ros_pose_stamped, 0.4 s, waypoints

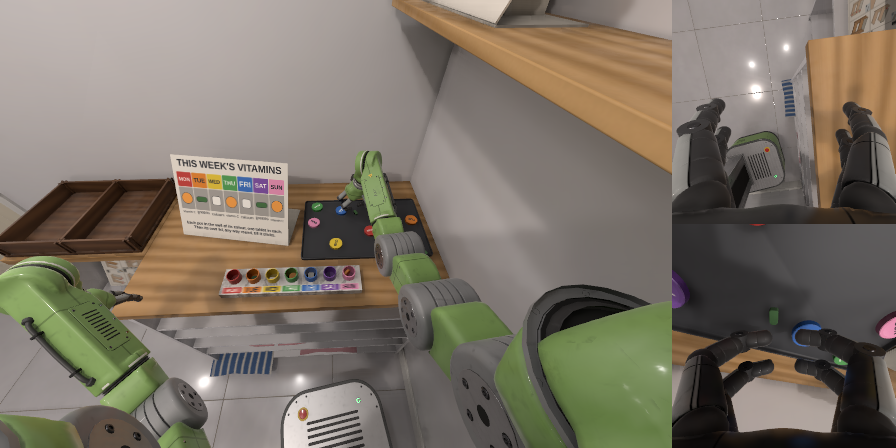R 744 -205 56, 30 8 -95, -25 97 1, 22, tips 18 -19 130, 18 19 131, -18 19 130, -18 -19 130. L 383 503 113, 8 27 -96, 96 -29 0, 126, tips 18 74 147, 18 -74 147, -18 -74 147, -18 74 147. Base. Camera 110 -14 699, 64 -12 -76, -19 -98 0
right_pose: {position: {x: 0.7442, y: -0.2049, z: 0.0565}, orientation: {x: -0.124, y: 0.980, z: 0.022, w: 0.157}}
right_gripper: {position: 0.0217}
right_thumb: {thumb_x: 0.0184, thumb_y: -0.0187, thumb_z: 0.1303}
right_index: {index_x: 0.0184, index_y: 0.0190, index_z: 0.1306}
right_middle: {middle_x: -0.0184, middle_y: 0.0191, middle_z: 0.1304}
right_ring: {ring_x: -0.0184, ring_y: -0.0193, ring_z: 0.1303}
left_pose: {position: {x: 0.3833, y: 0.5027, z: 0.1132}, orientation: {x: -0.794, y: -0.591, z: -0.113, w: 0.084}}
left_gripper: {position: 0.1261}
left_thumb: {thumb_x: 0.0184, thumb_y: 0.0740, thumb_z: 0.1466}
left_index: {index_x: 0.0184, index_y: -0.0741, index_z: 0.1465}
left_middle: {middle_x: -0.0184, middle_y: -0.0741, middle_z: 0.1465}
left_ring: {ring_x: -0.0184, ring_y: 0.0741, ring_z: 0.1465}
base: {forward: 0.0000, left: 0.0000, turn_left: 0.000}

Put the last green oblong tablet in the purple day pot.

right_pose: {position: {x: 0.7515, y: -0.2176, z: 0.0444}, orientation: {x: -0.103, y: 0.981, z: 0.016, w: 0.165}}
right_gripper: {position: 0.0216}
right_index: {index_x: 0.0184, index_y: 0.0189, index_z: 0.1299}
right_middle: {middle_x: -0.0184, middle_y: 0.0186, middle_z: 0.1303}
right_ring: {ring_x: -0.0184, ring_y: -0.0194, ring_z: 0.1302}
left_pose: {position: {x: 0.3833, y: 0.5029, z: 0.1130}, orientation: {x: -0.794, y: -0.591, z: -0.113, w: 0.084}}
base: {forward: -0.0001, left: 0.0000, turn_left: 0.000}
